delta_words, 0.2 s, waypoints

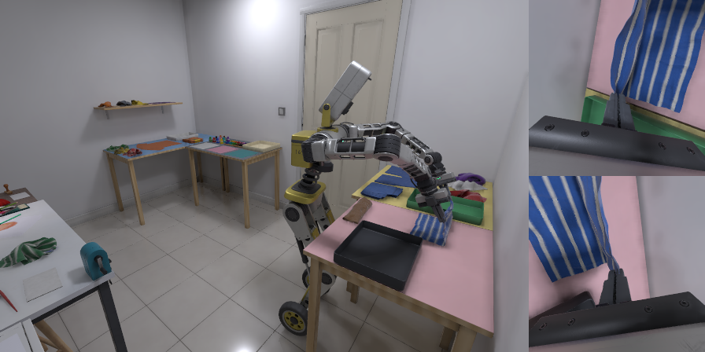R 733 547 951, 40 86 -32, 66 -51 -55, 2. L 888 546 1142, 24 84 -49, -66 51 55, 2. Base. Camera 1429, -1 34 94, 100 2 0

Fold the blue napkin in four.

R left 11 down 5 away 10 tipaway 0 open 3 L left 11 down 6 away 9 tipaway 0 close 2 B500500500
